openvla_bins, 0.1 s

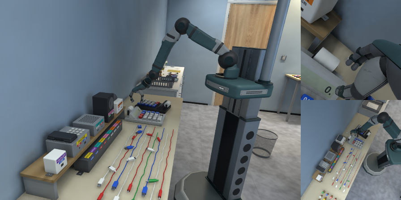R -99 7 1389, -5 94 34, -96 -15 25, 48, tips 15 15 125, 24 79 126, 6 78 125. Base. Camera 1373, 5 -95 -32

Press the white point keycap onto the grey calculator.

109 129 139 129 129 129 128 128 128 128 128 128 128 128 128 128 128 128 128
